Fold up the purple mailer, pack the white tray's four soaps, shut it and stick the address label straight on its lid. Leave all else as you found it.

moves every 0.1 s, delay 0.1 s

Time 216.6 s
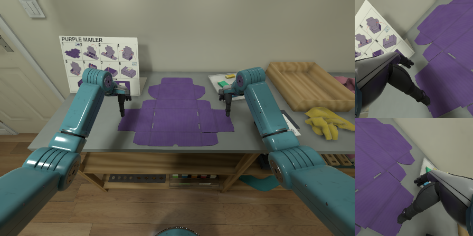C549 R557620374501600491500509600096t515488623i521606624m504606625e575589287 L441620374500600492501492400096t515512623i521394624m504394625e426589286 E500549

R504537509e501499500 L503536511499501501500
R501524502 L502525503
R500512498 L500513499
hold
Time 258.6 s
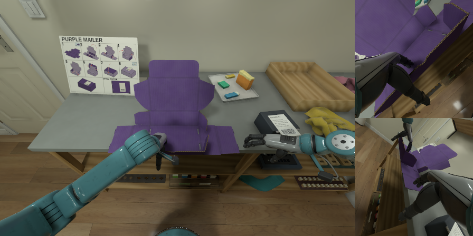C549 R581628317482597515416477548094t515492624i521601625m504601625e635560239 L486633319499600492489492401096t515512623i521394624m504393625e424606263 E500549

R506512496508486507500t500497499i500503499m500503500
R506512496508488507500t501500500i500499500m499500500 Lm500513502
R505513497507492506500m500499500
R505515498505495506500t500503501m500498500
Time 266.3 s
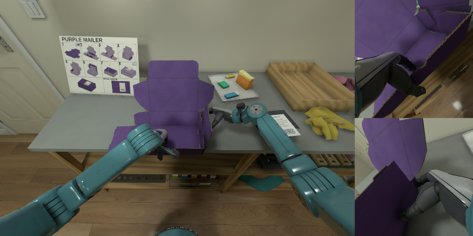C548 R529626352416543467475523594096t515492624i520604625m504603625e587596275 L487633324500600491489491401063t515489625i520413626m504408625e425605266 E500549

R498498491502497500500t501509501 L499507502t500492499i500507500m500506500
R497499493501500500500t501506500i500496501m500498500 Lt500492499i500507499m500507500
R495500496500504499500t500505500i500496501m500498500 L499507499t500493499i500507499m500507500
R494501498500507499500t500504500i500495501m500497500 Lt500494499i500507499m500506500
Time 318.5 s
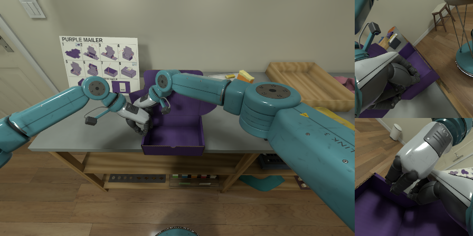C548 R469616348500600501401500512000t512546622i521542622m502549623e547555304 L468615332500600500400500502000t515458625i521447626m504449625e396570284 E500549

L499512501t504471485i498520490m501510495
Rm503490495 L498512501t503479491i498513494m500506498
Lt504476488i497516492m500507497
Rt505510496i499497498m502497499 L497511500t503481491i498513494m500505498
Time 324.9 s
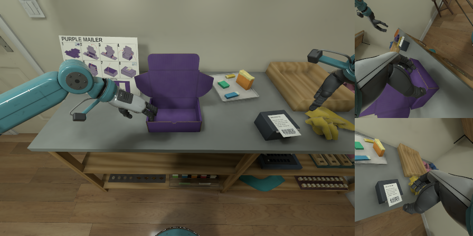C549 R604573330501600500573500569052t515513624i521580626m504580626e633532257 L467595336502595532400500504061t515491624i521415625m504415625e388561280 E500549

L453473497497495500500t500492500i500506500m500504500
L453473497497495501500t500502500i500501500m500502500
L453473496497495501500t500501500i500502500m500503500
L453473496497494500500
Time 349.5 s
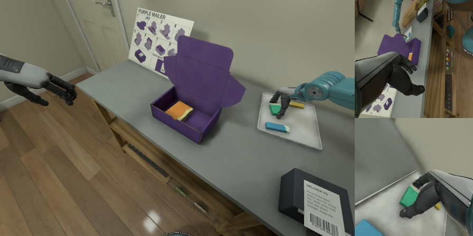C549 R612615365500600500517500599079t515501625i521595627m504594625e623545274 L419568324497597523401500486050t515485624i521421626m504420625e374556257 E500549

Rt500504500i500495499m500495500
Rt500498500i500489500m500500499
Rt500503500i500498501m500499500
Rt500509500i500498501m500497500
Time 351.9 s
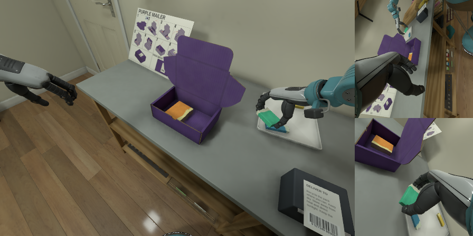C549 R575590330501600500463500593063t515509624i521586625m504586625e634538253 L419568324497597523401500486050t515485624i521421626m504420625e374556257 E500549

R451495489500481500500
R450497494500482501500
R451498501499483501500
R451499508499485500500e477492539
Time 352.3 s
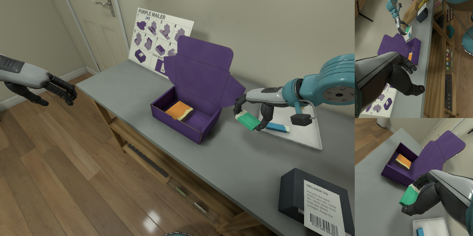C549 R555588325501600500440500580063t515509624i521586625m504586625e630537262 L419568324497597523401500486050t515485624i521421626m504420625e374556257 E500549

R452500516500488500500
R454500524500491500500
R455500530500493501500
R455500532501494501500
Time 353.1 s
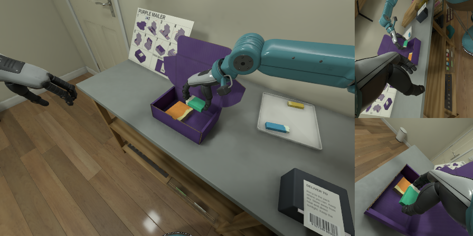C549 R516588347501600500422501563063t515509624i521586625m504586625e600535294 L419568324497597523401500486050t515485624i521421626m504420625e374556257 E500549

R465500527
R483500513501499501500
hold
R502499501
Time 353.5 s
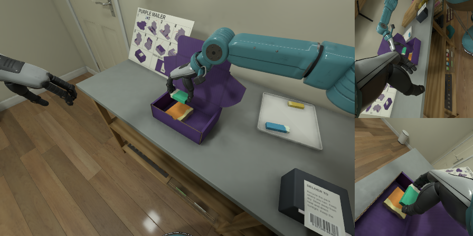C549 R505588355500600500420501560063t515509624i521586625m504586625e584536301 L419568324497597523401500486050t515485624i521421626m504420625e374556257 E500549

hold
hold
hold
hold
R501500500
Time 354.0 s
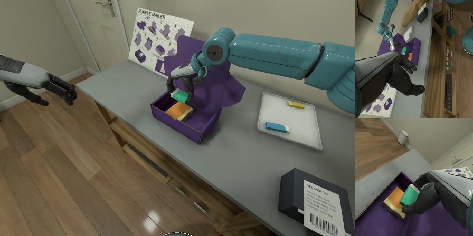C549 R505588355500600500420500560063t515509624i521586625m504586625e584536301 L419568324497597523401500486050t515485624i521421626m504420625e374556257 E500549

hold
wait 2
R498515507
R496530513
R497540510
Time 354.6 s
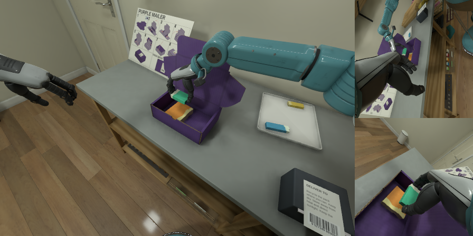C548 R504592357500600500420500560063t515509624i521586625m504586625e583538301 L419568324497597523401500486050t515485624i521421626m504420625e374556257 E500549

R499539504e494518501
R500531500
R500521500
R500511500
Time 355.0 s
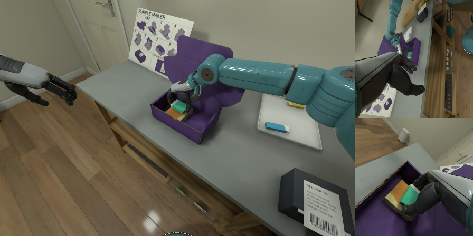C549 R504607359500600500420500560063t515509624i521586625m504586625e580546302 L419568324497597523401500486050t515485624i521421626m504420625e374556257 E500549

hold
hold
R500500500
hold
Rt500506500i500497500m500497500
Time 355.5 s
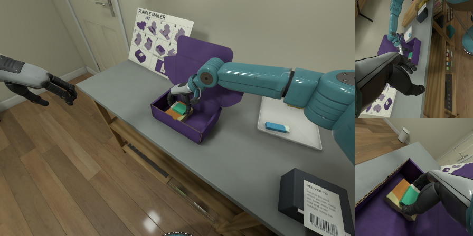C549 R504608359500600500420500560063t515509624i521586625m504586625e580547302 L419568324497597523401500486050t515485624i521421626m504420625e374556257 E500549

Rt499500500i500499500m500499500
Rt500499500i500501500m500501500
Rt500499500i500502500m500502500
Rt500499500i500503500m500503500
Rt500498500i500503500m500503500
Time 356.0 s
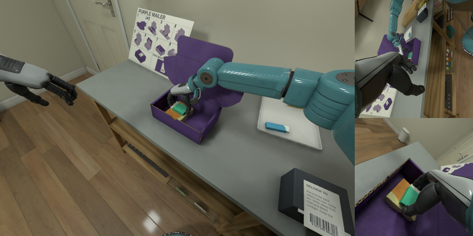C549 R504608359500600500420500560066t515506624i521588625m504587625e579547302 L419568324497597523401500486050t515485624i521421626m504420625e374556257 E500549

Rt500493500i500506500m500506500
Rt500494500i500504500
Rm500503500
hold
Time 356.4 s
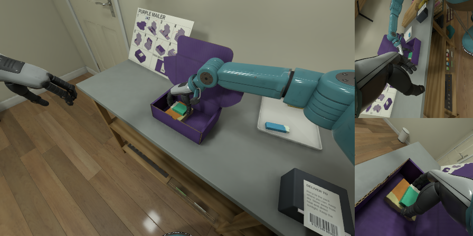C549 R504608359500600500420500560077t515501624i521593625m504593625e580547302 L419568324497597523401500486050t515485624i521421626m504420625e374556257 E500549

R501493500
R501481500
R501467499
R501458498
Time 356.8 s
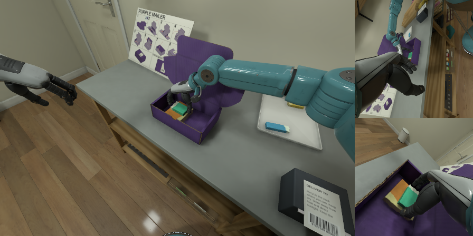C549 R504605359500600500420500560078t515500624i521593625m504594625e580546302 L419568324497597523401500486050t515485624i521421626m504420625e374556257 E500549

R511463491t500503500i500498500m500499500e515477496
R527479479500503499500t500512501i500492501m500496500
R540492469499505500500t500505500i500495500m500495500
R544496465499505500500t500507500i500495500m500497500
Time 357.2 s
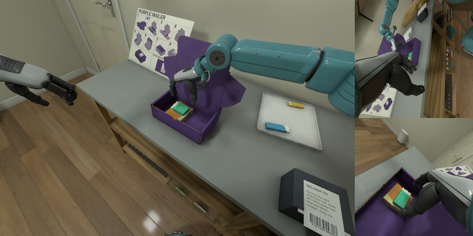C549 R509591355501600501421500561073t515503625i521591625m504592625e588537300 L419568324497597523401500486050t515485624i521421626m504420625e374556257 E500549

R544496465499505500500t501515499i499490500m500494500
R544496465499505500500t500501500i500498500m500496500
R545497465499505500500t500508500i500493500m500495500e543496465
R545497466500505500500t499495500i500501500m500497500
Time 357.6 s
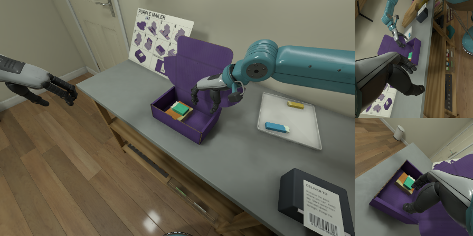C549 R528590340500600500426500567053t516516625i521582626m504586625e609536288 L419568324497597523401500486050t515485624i521421626m504420625e374556257 E500549

R544497470499506500500t500499500i500499500m500496500
R544498476499509499500
R544500484499512499500t500500499i500499500m501500500
R544502492499515500500m500499500
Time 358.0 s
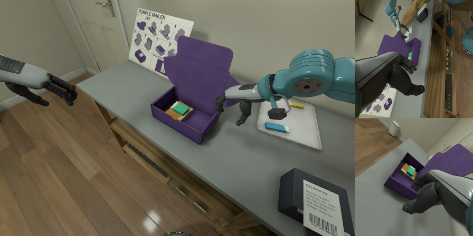C549 R546588328500600501433500574054t515513625i521581626m504582625e624536272 L419568324497597523401500486050t515485624i521421626m504420625e374556257 E500549

R544503499499517500500
R544504503499519499500
R543506505500519499500t500499501
R540508507500519500500
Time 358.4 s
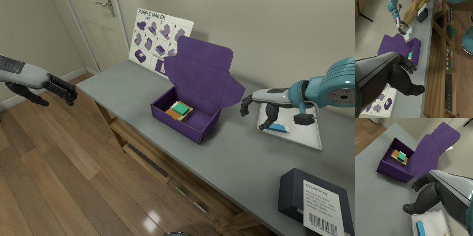C549 R565589327500600500452500588053t515513624i521581626m504581625e632538258 L419568324497597523401500486050t515485624i521421626m504420625e374556257 E500549

R536509509500520500500
R533511511500520499500
R530513513500519499500
R529514514500519500500e500499501
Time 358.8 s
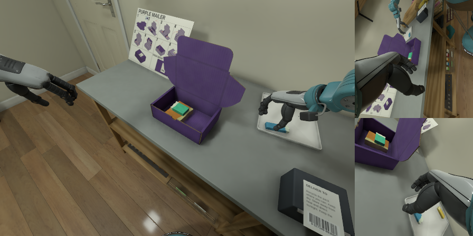C549 R580593330500600500479500598054t515512625i521581626m504581625e634540252 L419568324497597523401500486050t515485624i521421626m504420625e374556257 E500549

R527514514500520500500
R527513515501520499500
R527515514500519499500
R527515514500519500500
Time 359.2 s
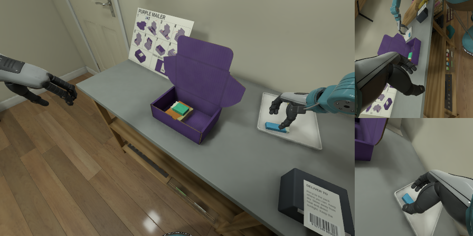C549 R592599336500600500508500600054t515512625i521581626m504581625e634540253 L419568324497597523401500486050t515485624i521421626m504420625e374556257 E500549

R521511511500515500500
R510505506
R502501501501502499500
hold
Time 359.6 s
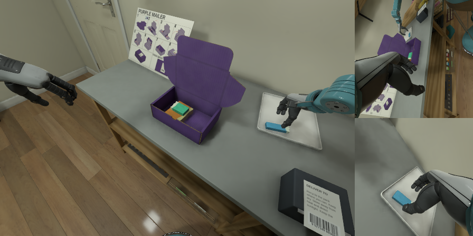C549 R600603341500600499527501596054t515512625i521581626m504581625e633541256 L419568324497597523401500486050t515485624i521421626m504420625e374556257 E500549

R500500500500500500500
hold
hold
hold
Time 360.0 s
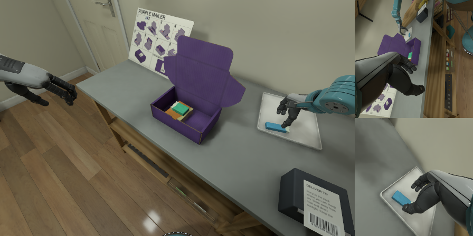C549 R601603341500600500528500596054t515512625i521581626m504581625e633541256 L419568324497597523401500486050t515485624i521421626m504420625e374556257 E500549

hold
R499500500
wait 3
R502516500t500505500i500496500m500495500
R503530501i500495500
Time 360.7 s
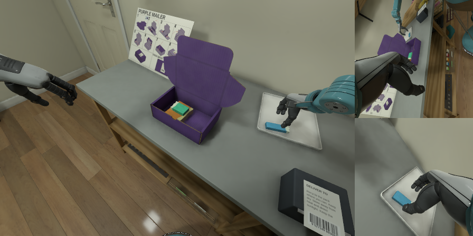C549 R600604341500600500528500596054t515512625i521581626m504581625e633541256 L419568324497597523401500486050t515485624i521421626m504420625e374556257 E500549

R503532501
R501523501t500503499i500497499
R501513500t500507499i500495499m500497499
R500505499t500501500i500500499m500499500
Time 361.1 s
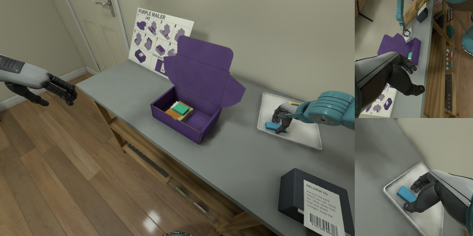C549 R601615341500600500528500596043t515518624i521575625m504576625e632544258 L419568324497597523401500486050t515485624i521421626m504420625e374556257 E500549

Rt500499500i500501500
Rt500501500i500499500m500498500
Rt500507500i500492501m500492500
Rt500511500i500489500m500488500
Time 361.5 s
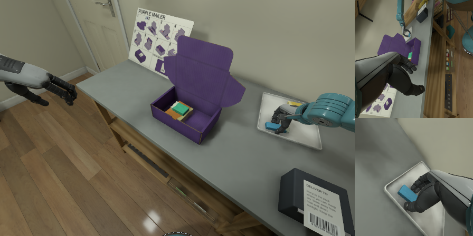C549 R601616341500600500528500596039t515520624i521574625m504574625e632545258 L419568324497597523401500486050t515485624i521421626m504420625e374556257 E500549

Rt500511500i500490500m500489500
Rt500504499i500498499m500499499
Rt501509497i500497498m500500498
Rt501513496i500494498m500499498
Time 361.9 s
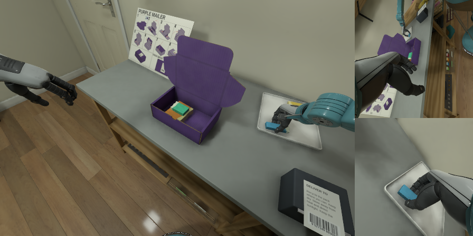C549 R601616341500600500528500596027t515525625i521567625m504567625e632545258 L419568324497597523401500486050t515485624i521421626m504420625e374556257 E500549

Rt501512497m500497499
Ri500492498m500495499
hold
hold
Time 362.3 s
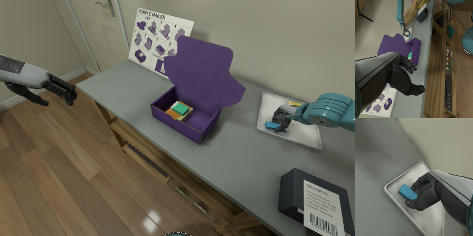C549 R601616341500600500528500596026t515527624i521568625m504568625e632545258 L419568324497597523401500486050t515485624i521421626m504420625e374556257 E500549

R499483500
R497468499500498500500
R489466494500493500500
R481473490500487500500
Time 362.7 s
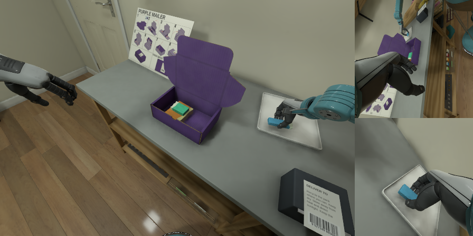C549 R600607340500600500525500597026t515527624i521567625m504568625e632543257 L419568324497597523401500486050t515485624i521421626m504420625e374556257 E500549

R475477487500483500500
R472480485499481500500
R471481484499481500500
R471482485500481501500e502492495
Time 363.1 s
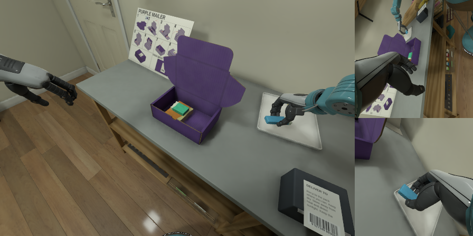C549 R590598335501600500501500600026t515527624i521567625m504568625e634541253 L419568324497597523401500486050t515485624i521421626m504420625e374556257 E500549

R470482486500480501500
R468483487500480500500
R466487488499480500500
R463490490499481500500
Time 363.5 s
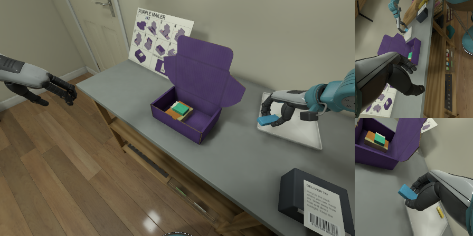C549 R577591329501600500473500596026t515527624i521567625m504568625e634538252 L419568324497597523401500486050t515485624i521421626m504420625e374556257 E500549

R461493492500481500500
R458495494500481501500
R457497497500481501500
R456498500500481500500
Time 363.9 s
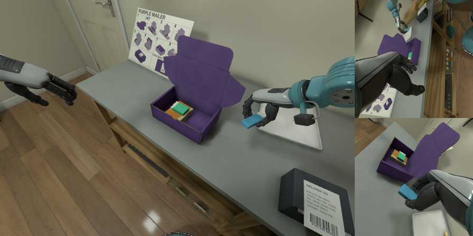C549 R560588325501600500447500585026t515527624i521567625m504568625e631537259 L419568324497597523401500486050t515485624i521421626m504420625e374556257 E500549

R455499507500483500500e478493536
R455500514500486501500e474492538
R456500522500488501500
R456501528500489500500
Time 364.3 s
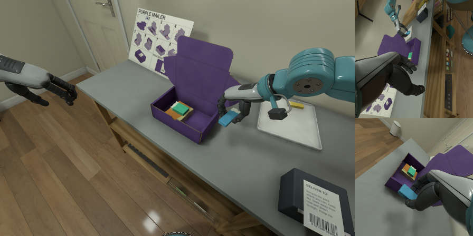C549 R541588329501600500429500570026t515527624i521567625m504568625e623534274 L419568324497597523401500486050t515485624i521421626m504420625e374556257 E500549

R455501532500490500500
R458501531500492500500
R473500520501495501500
hold
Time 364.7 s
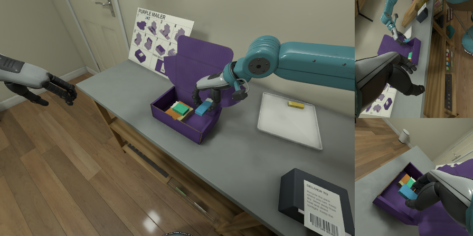C549 R523588341501600499420501560026t515527624i521567625m504568625e606534290 L419568324497597523401500486050t515485624i521421626m504420625e374556257 E500549

hold
hold
hold
hold
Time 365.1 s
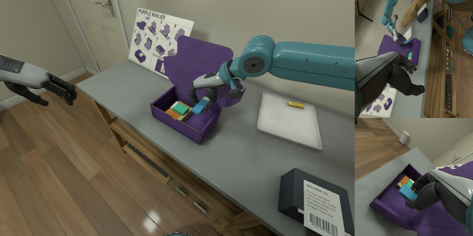C549 R523588342500600500420500559026t515527624i521567625m504568625e604535291 L419568324497597523401500486050t515485624i521421626m504420625e374556257 E500549

hold
R501500500
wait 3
R497521505
R494541508e490517507
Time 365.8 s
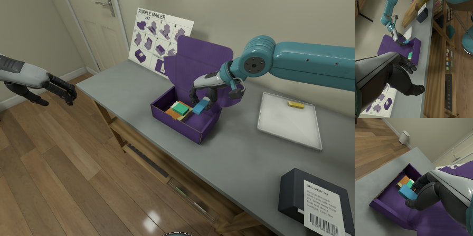C549 R523588342500600500420500560026t515527624i521567625m504568625e604535291 L419568324497597523401500486050t515485624i521421626m504420625e374556257 E500549

R495552507e489521507
R497550504
R499543501
R500532500
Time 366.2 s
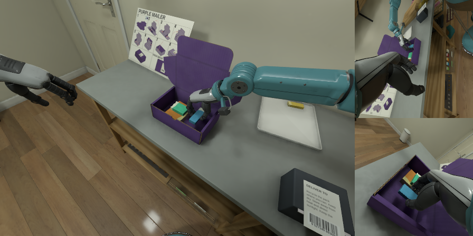C549 R521607345500600500420500560026t515527624i521567625m504568625e601544294 L419568324497597523401500486050t515485624i521421626m504420625e374556257 E500549

R500517500
hold
hold
hold
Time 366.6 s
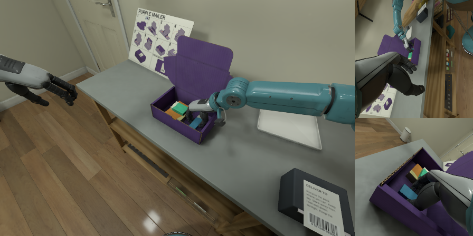C549 R521616345500600500420500560025t515527624i521567625m504568625e599549294 L419568324497597523401500486050t515485624i521421626m504420625e374556257 E500549

Rt500506498i499496499m500498499
Rt500499500i500499500m500499500
Ri500501500m500501500
Rt500499500i500502500m500502500
Rt500499500i500503500m500503500
Rt500498500i500503500m500503500
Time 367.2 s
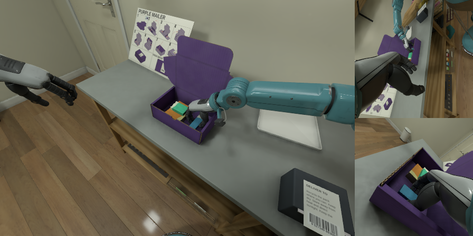C549 R521616345500600500420500560029t515525624i521569625m504569625e599549294 L419568324497597523401500486050t515485624i521421626m504420625e374556257 E500549

Rt500495500i500504500m500505500
Rm500505500
Rm500505500
Ri500501500
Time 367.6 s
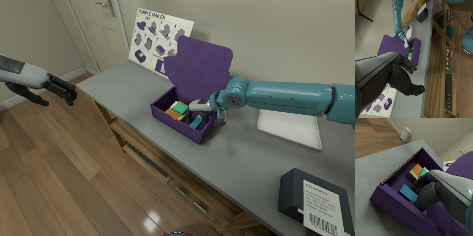C549 R521616345500600500420500560038t515521624i521573625m504573625e600549294 L419568324497597523401500486050t515485624i521421626m504420625e374556257 E500549

R500494500m501503500
R500483500i500501500
R501471500m500501500
R501462499m500499500e504479499
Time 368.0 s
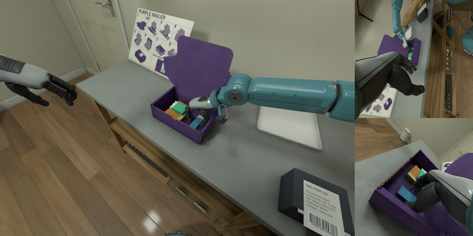C549 R521611345500600500420500560040t515520624i521574625m505576625e600547294 L419568324497597523401500486050t515485624i521421626m504420625e374556257 E500549

R501459499e505476498
R501457499m500498500
R510465492499502499500t500498500i500502500m500501500
R527479479499505499500
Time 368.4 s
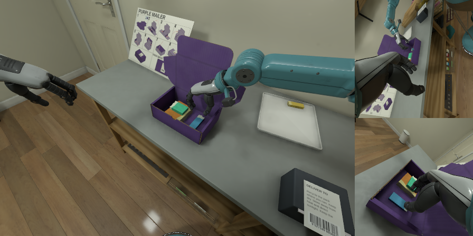C549 R522594344500600501420500560040t515520624i521574625m504575625e602538293 L419568324497597523401500486050t515485624i521421626m504420625e374556257 E500549

R539490469500508500500t500496500i500503500m500503500
R544493466500509500500
R543494469500509500500t500497500i500503500m500503500
R543496475499511500500
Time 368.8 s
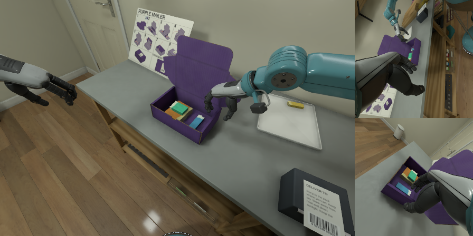C549 R538589332501600501427500569046t515516624i521577625m504577625e616535282 L419568324497597523401500486050t515485624i521421626m504420625e374556257 E500549

R542498482499513500500e526499463
R542500489499515500500
R541502496500517500500
R541503501500518500500
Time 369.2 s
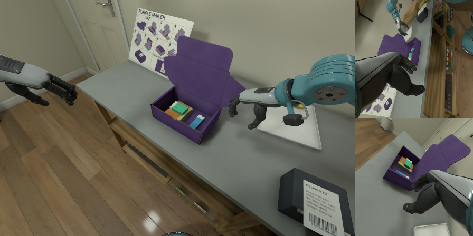C549 R555589326500600500442500582049t515515624i521579625m504579625e628536266 L419568324497597523401500486050t515485624i521421626m504420625e374556257 E500549

R541504505499519499500
R541505507499519499500
R542506512500517500500
R543506518500516500500
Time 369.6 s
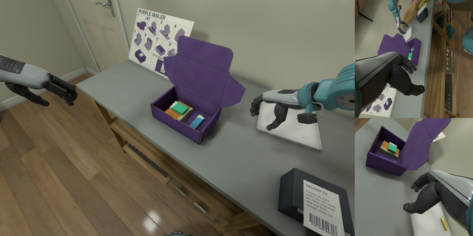C549 R573590328500600500466500594049t515515624i521579625m504579625e633538255 L419568324497597523401500486050t515485624i521421626m504420625e374556257 E500549

R544507524500515500500
R544508528500513499500
R544509531500512499500
R544509532500513499500e496498512
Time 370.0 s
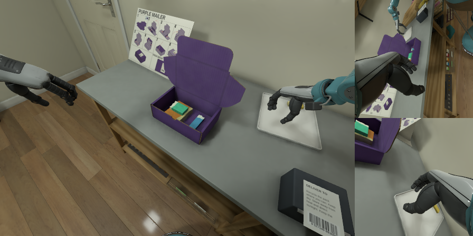C549 R591593338500600499486501599049t515515624i521579625m504579625e634539253 L419568324497597523401500486050t515485624i521421626m504420625e374556257 E500549

R544509532501513500500e495498514
R544508532501512500500
R545509531501512499500
R544509532501513499500
